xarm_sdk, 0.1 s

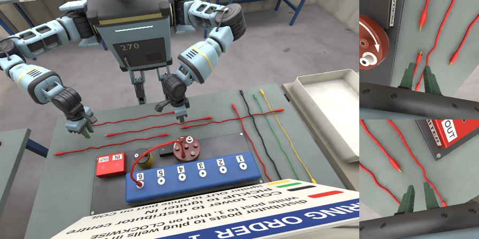R 513 -283 98, 13 -9 -99, 94 -32 15, 22. L 514 148 104, 3 8 -100, -100 -7 -4, 22. Base. Camera 942 98 765, -54 5 -84, 16 99 -4
right.set_servo_cartesian([513.3, -283.3, 98.3, 171.2, 2.3, 70.9])
right.set_gripper_position(167)
left.set_servo_cartesian([513.6, 148.2, 103.7, -177.7, 4.6, -86.0])
left.set_gripper_position(167)
base.move(0.0, 0.0, 0.0)

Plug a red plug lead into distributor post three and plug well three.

right.set_servo_cartesian([477.6, -317.9, 89.0, 173.2, 9.8, 76.3])
left.set_servo_cartesian([478.8, 140.0, 93.9, -178.4, 11.4, -87.5])
base.move(0.0, 0.1, 0.0)
